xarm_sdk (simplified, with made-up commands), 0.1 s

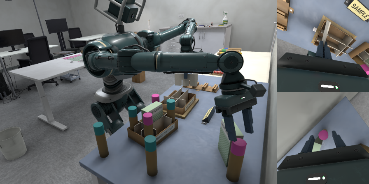R 692 -292 186, 29 -17 -94, -50 -87 0, 59. L 352 160 166, 1 1 -100, 25 -97 -1, 2. Base. Camera 708 -789 527, -55 73 -41, 82 57 -8
right.set_servo_cartesian([692.2, -292.1, 186.4, -179.8, -19.7, -29.9])
right.set_gripper_position(460)
left.set_servo_cartesian([351.5, 159.6, 165.8, -179.6, -0.7, 14.6])
left.set_gripper_position(14)
base.move(0.0, 0.0, 0.0)

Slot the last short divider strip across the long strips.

right.set_servo_cartesian([692.3, -292.0, 186.7, -179.8, -19.7, -29.9])
left.set_servo_cartesian([341.5, 139.5, 159.8, -180.1, -0.5, 5.1])
left.set_gripper_position(0)
base.move(-0.1, 0.0, 0.0)
